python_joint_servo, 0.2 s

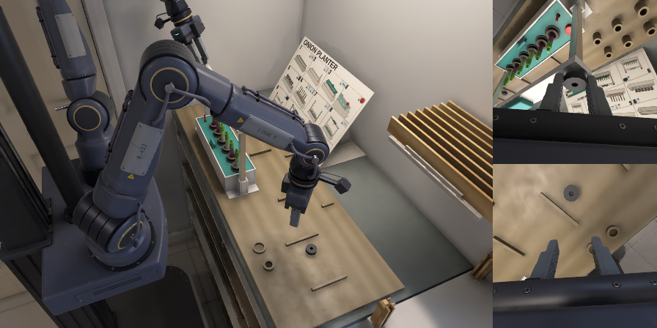R joints -32 36 -50 95 9 57 28, 475 -269 148, -1 0 -100, -69 -72 1, 42. L joints -11 0 -27 99 3 64 114, 423 316 291, 29 -29 -91, 72 70 1, 29. Torso joints 583. Base. Camera 144 -745 854, 28 67 -69, 93 -38 0
right.servo_j([-0.557, 0.625, -0.881, 1.666, 0.151, 0.988, 0.485])
right.gripper.move(0.042)
left.servo_j([-0.185, 0.000, -0.465, 1.729, 0.047, 1.117, 1.994])
left.gripper.move(0.029)
torso.move(0.583)
base.move(0.000, 0.000, 0.000)

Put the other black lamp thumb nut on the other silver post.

right.servo_j([-0.415, 0.726, -0.815, 1.604, 0.202, 0.915, 0.409])
left.servo_j([-0.185, 0.001, -0.466, 1.732, 0.046, 1.115, 1.993])
left.gripper.move(0.000)
